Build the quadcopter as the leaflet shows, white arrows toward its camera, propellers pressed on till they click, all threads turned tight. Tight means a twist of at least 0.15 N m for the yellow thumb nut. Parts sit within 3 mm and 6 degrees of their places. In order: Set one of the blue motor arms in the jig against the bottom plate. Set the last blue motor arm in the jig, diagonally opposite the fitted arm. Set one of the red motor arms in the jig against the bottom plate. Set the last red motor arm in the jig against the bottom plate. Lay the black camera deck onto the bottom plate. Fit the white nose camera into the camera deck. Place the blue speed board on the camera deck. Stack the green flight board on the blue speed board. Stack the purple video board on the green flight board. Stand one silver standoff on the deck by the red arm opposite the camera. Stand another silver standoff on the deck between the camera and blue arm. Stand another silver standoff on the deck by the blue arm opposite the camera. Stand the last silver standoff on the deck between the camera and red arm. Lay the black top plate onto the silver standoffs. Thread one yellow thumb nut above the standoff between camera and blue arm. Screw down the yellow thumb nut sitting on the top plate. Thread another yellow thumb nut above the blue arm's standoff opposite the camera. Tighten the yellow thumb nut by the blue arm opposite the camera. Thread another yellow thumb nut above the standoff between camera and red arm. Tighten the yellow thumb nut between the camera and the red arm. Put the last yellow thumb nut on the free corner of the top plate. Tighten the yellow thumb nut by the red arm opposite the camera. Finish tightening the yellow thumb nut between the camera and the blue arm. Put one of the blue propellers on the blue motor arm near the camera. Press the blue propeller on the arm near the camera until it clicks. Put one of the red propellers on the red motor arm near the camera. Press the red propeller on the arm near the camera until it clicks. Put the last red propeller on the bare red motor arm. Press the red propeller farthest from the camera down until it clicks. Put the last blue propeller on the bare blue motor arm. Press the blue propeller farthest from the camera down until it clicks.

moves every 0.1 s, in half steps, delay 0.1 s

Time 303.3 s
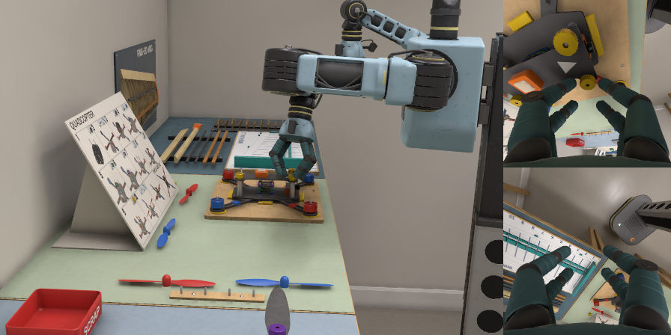C515 R571569738500600500545500411042t519471631i519529631m481529631r481471631e641545739 L524610634492593465598500478028t519522631i519478631m481479631r481522631e515544579

L517498501500350500500
L517498503500350500500
L514498506499352501500e492510450
L511500509500350500500
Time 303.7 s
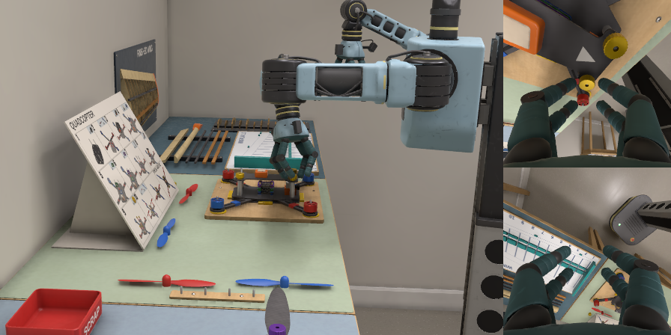C515 R571569738500600500545500411042t519471631i519529631m481529631r481471631e641546739 L527610635521593471580500560028t519522631i519478631m481478631r481522631e514547573

L507500510500350500500
L505498511500350500500
L501498513500350500500
L498498513500350500500
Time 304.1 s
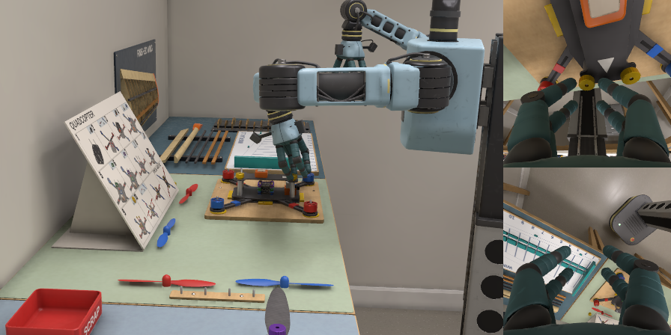C515 R571569738500600500545500411042t519471631i519529631m481529631r481471631e640546739 L528610638535594501496500600028t519522631i519478631m481478631r481522631e513548561

L495498513501350499500
L493498510501350499500
L491500508501350499500
L490498504501350499500e505474462
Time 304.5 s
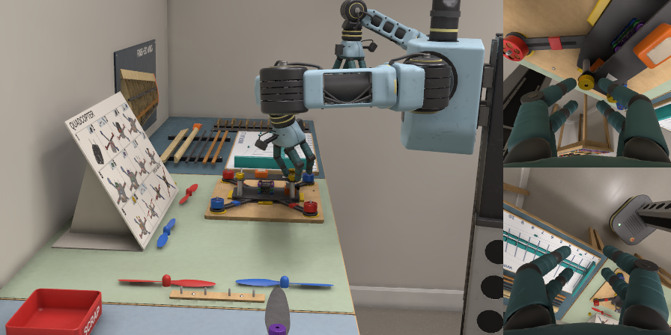C515 R571569738500600500545500411042t519471631i519529631m481529631r481471631e640546739 L527610640524594525428500570028t519522631i519478631m481478631r481522631e514547550

L489498502501350499500e503472483
L489498500501350499500
L487498498501350499500
L486498494501350499500
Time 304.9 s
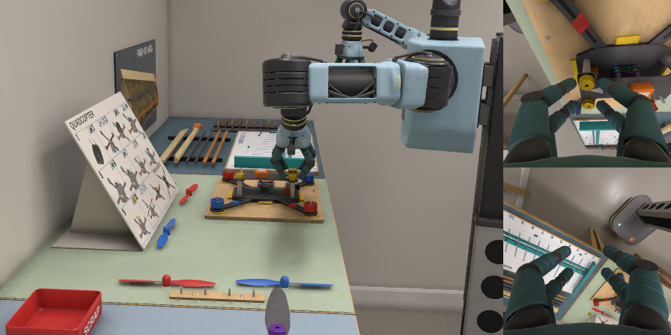C515 R571569738500600500545500411042t519471631i519529631m481529631r481471631e641546739 L524610641497594535400500491028t519522631i519478631m481478631r481522631e515543549

L489498494503374500500
L493498496501420501500
L497498497501462501500
hold
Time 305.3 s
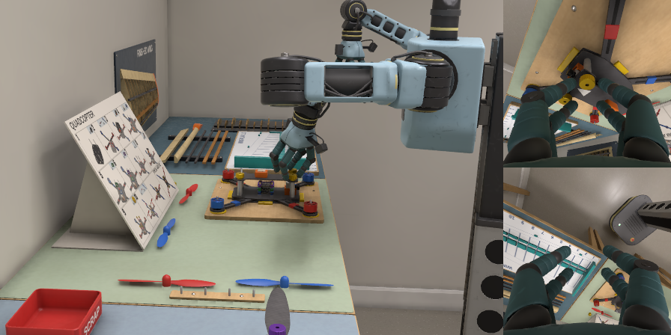C515 R571569738500600500545500411042t519471631i519529631m481529631r481471631e641546739 L522610641476593527426500433028t519522631i519478631m481478631r481522631e514544554

hold
L502500496
Lt500496500i500505500m500505500r500495500
L503500497500504500500
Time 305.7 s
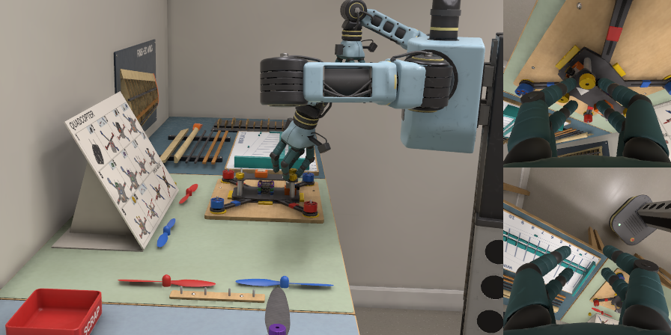C515 R571569738500600500545500411042t519471631i519529631m481529631r481471631e641546739 L522610641475593526428500431027t519522631i519478631m481479631r481521631e514544554

L503500497500512500500t500496500r500495500
L504500499500526500500t500496500i500505500m500504500r500495500e502492490
L504498499500542500500t500498500i500503499m500503499r500497499
L508498500500570500500t500494498i500510497m500510497r500490497
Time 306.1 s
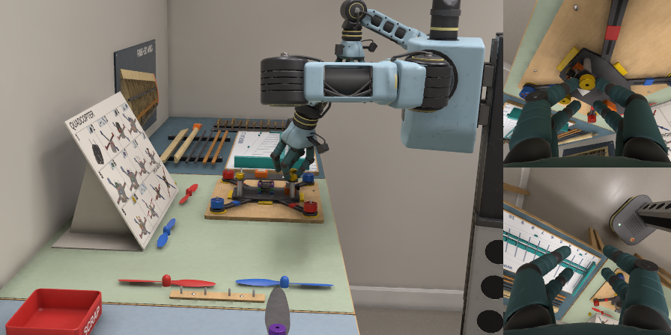C515 R571569738500600500545500411042t519471631i519529631m481529631r481471631e641546739 L522610641479593529420500440019t519518631i519482631m481484631r481515631e514543553

L511500500500596500500t500490496i500517493m500516493r500484493
L514500500501620499500t500488495i500519492m500516493r500483493
L516498499501636499500t500487495i500520491m500513494r500487494
L516498496503644500500
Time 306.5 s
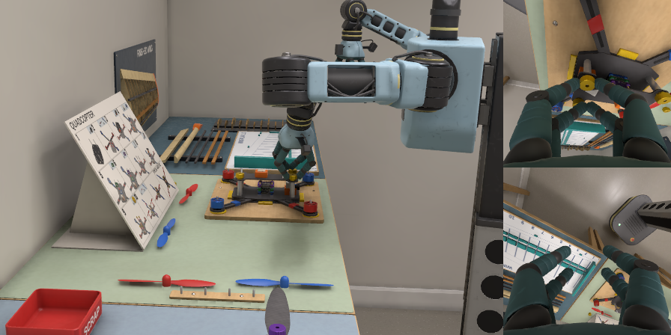C515 R571569738500600500545500411042t519471631i519529631m481529631r481471631e641546739 L524610641500594535400501498016t519516630i519484631m481494627r481506627e515544548

L516498493503648500500
L514498492503650500500m500509496
L513498488501652499500
L512498486501652499500e492512565
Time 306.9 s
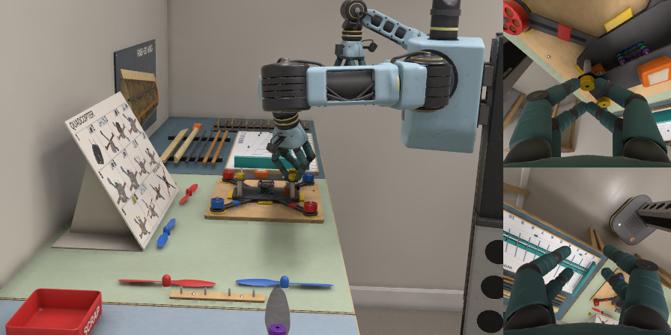C515 R571569738500600500545500411042t519471631i519529631m481529631r481471631e641546739 L527610640526594523432501574016t519516630i519484631m481494627r481506627e514547552

L509498483501652499500e494506575
L506498483501652499500e498502582
L502498482501652499500e500496582
L499498482501650499500
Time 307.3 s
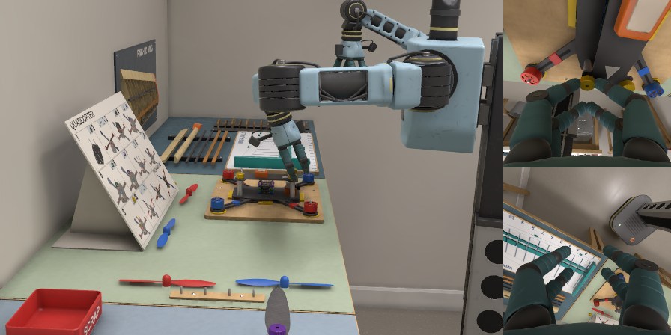C515 R571568738500600500545500411042t519471631i519529631m481529631r481471631e641545739 L528610637536593495513501599016t519516630i519484631m481494627r481506627e513547564

L495498483503650500500
L492498486500650500500
L489498488500650500500
L488498490500650500500
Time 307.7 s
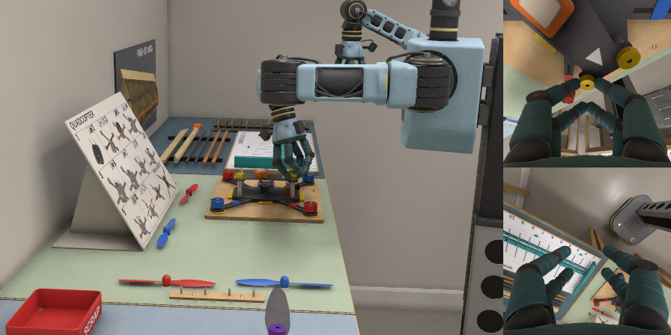C515 R571569738500600500545500411042t519471631i519529631m481529631r481471631e641546739 L526610634516593468589500545016t519516630i519484631m481494627r481506627e515546575

L486498494500650500500
L486498497500650500500
L486498500500650500500
L487498504500650500500
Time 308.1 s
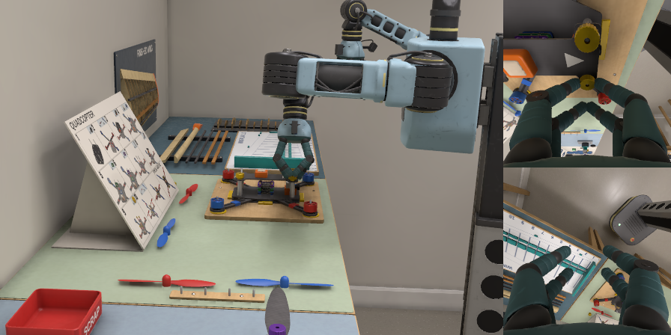C515 R571569738500600500545500411042t519471631i519529631m481529631r481471631e641546739 L523610634490593466596500472016t519516630i519484631m481494627r481506627e516543579

L489498505500650500500
L491498508500650500500
L493498510500650500500e494468456
L497498511500650500500
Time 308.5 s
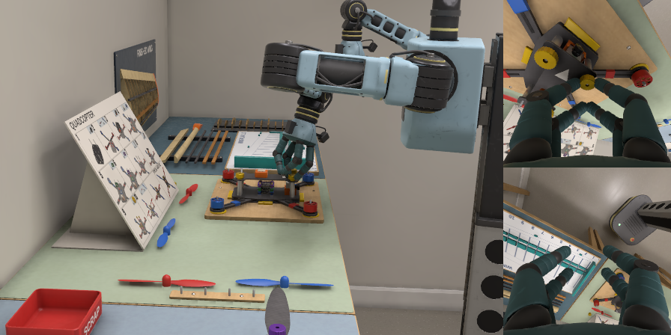C515 R571569738500600500545500411042t519471631i519529631m481529631r481471631e641546739 L521610636467593486541500409015t519516630i519484631m481494627r481506627e515538574

L500498511500642500500
L503498509500602500500
L501498504500556500500
hold
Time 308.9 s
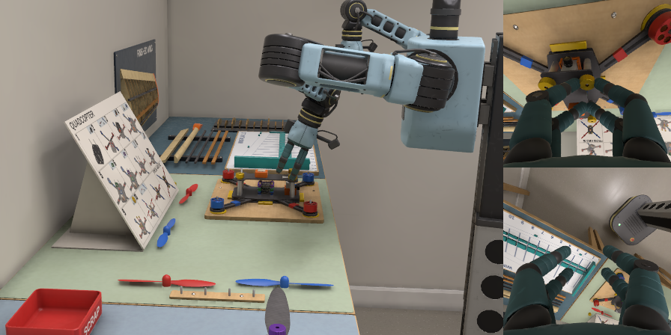C515 R571569738500600500545500411042t519471631i519529631m481529631r481471631e641545739 L521610638465593509478500403015t519516630i519484631m481494627r481506627e514535566

L501498499
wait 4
L502496496
hold
hold
hold
L502498496500496500500t500494498i501511496m500505498r500495498
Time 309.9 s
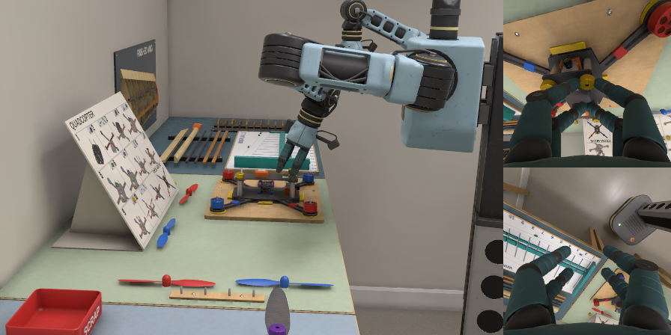C515 R571569738500600500545500411042t519471631i519529631m481529631r481471631e641545739 L521610639465593509476500403016t519516630i519484631m481494627r481506627e514535565

L500498494500490500500t500501500i500501500m500501500r500501500
L502498493500474500500t500502500i500498500m500498500r500502500
L502498493500456500500t500504500i500496500m500496500r500504500
L502498490500430500500t500504500m500495500r500504500
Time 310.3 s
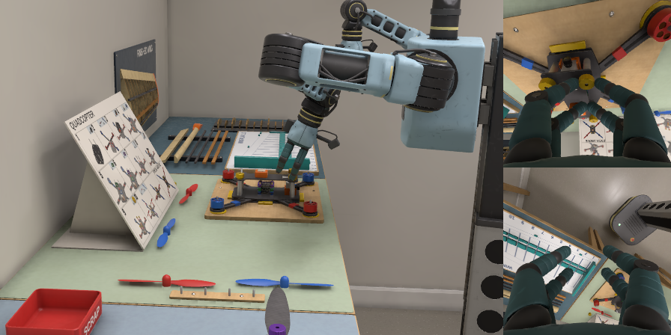C515 R571569738500600500545500411042t519471631i519529631m481529631r481471631e641545739 L521610638464593505488500401021t519518630i519481631m481492628r481508628e514535567

L502500487500406500500r500503500
L505500485500382500500t500501500m500492501r500508501
L508498485500364500500t499501500m500491502r500509502
L512498486500356500500i500499500m500491503r500509503
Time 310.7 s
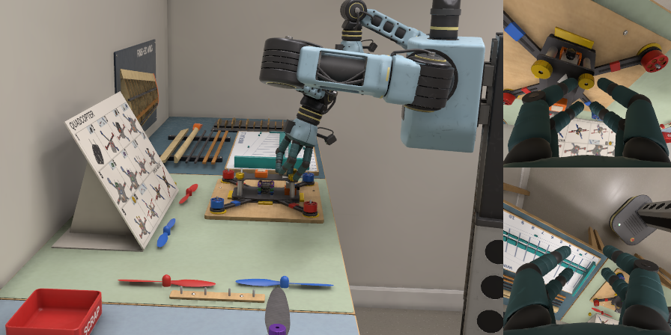C515 R571569738500600500545500411042t519471631i519529631m481529631r481471631e641545739 L521610635469593483547500412025t519521630i519479631m481485629r481515629e515538574

L513498488500352500500t499501501r500507502
L514500489499352501500m500496502
L516500493499350501500
L517500495499350501500
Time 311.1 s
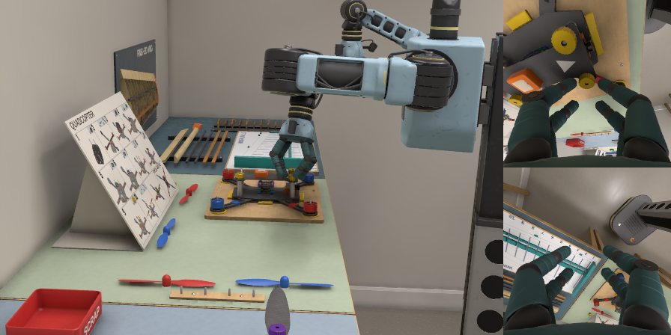C515 R571569738500600500545500411042t519471631i519529631m481529631r481471631e641545739 L524610634492593465598500478027t518522631i519478631m481479631r481521631e515543579

L518498499500350500500m500499500
L516498502500350500500e494518470
L513498505500350500500e491510456
Re499500501 L513500507499350501500e492510447
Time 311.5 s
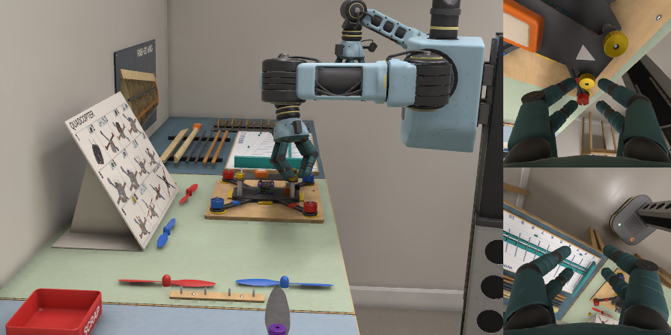C515 R571569738500600500545500411042t519471631i519529631m481529631r481471631e641545739 L527610634522593472580500560027t518522631i519478631m481478631r481521631e514546574

L510500510499350501500e493514435
L507498513500350500500e495510428
L505500511500350500500e498506422
L500500511500350500500e501498419
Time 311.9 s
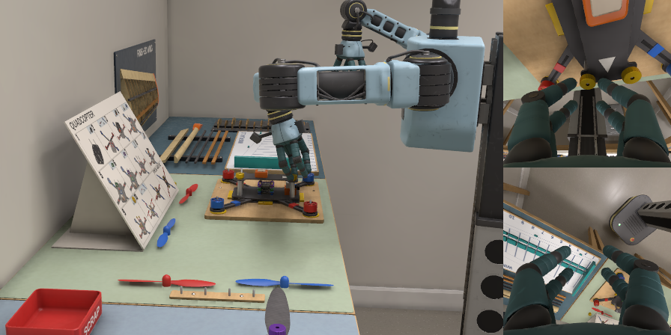C515 R571569738500600500545500411042t519471631i519529631m481529631r481471631e641545739 L528610638535594501495500600027t518522631i519478631m481478631r481521631e513548563

L497498511500350500500e504490425
L494498511501350499500
L493498510501350499500
L490498507501350499500
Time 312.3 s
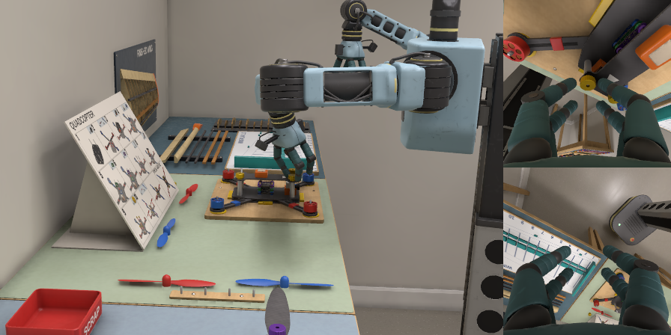C515 R571569738500600500545500411042t519471631i519529631m481529631r481471631e641546739 L527610640524594525428500570027t518522631i519478631m481478631r481522631e514546551

L490498504501350499500
L487498501501350499500
L487498498501350499500
L487498495503350500500
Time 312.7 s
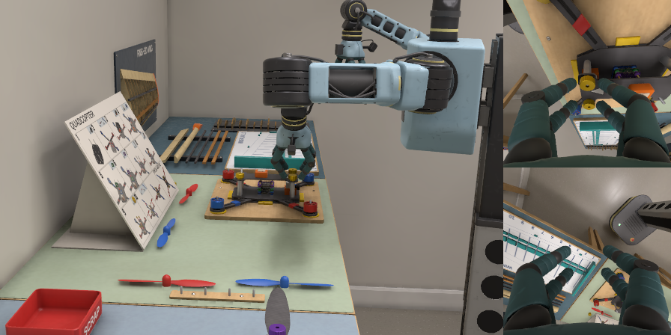C515 R571569738500600500545500411042t519471631i519529631m481529631r481471631e641546739 L524610641497594535400500491027t518522631i519478631m481478631r481522631e515543548

L486498494503358500500
L490498495503396500500
L496498496501442501500
hold
